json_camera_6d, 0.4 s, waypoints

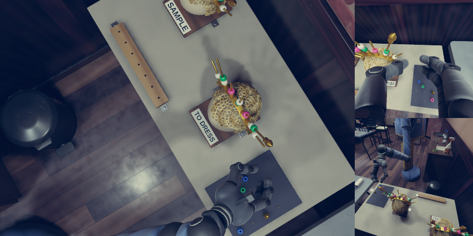R 218 163 1210, 59 -40 70, 55 84 2, 26, tips 0 -25 177, 15 23 178, -15 24 178. Base. Camera 1520, -1 -9 -100
{"arm": {"position": [0.218, 0.163, 1.210], "rotation": [0.587, -0.373, -0.718, 0.550, 0.835, 0.015], "gripper": 0.026, "thumb": [0.000, -0.025, 0.177], "index": [0.015, 0.023, 0.178], "middle": [-0.015, 0.024, 0.178]}, "base": [0.000, 0.000, 0.000]}

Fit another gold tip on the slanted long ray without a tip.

{"arm": {"position": [0.223, 0.263, 1.340], "rotation": [0.605, -0.389, -0.695, 0.221, 0.920, -0.323], "gripper": 0.026, "thumb": [0.000, -0.025, 0.177], "index": [0.015, 0.024, 0.178], "middle": [-0.015, 0.023, 0.178]}, "base": [0.000, 0.000, 0.000]}
